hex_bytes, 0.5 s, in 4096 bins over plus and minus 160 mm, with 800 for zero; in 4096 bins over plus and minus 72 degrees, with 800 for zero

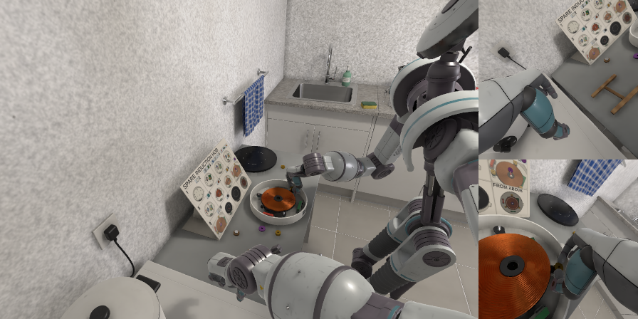R 236 871 1010, -2 100 -1, -25 0 97, 9, tips 24 37 133, 27 76 135, 9 56 78. L -66 747 434, -1 100 0, 77 1 -63, 50, tips 21 -10 153, 21 -106 155, 8 -54 93. Base. Camera 1702, -2 56 83, 100 4 0

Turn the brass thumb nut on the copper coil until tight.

7FD8007F4800800800E717FA7B180E7F584D82180080080080080080080080080095C800800800800800800800800800800800800
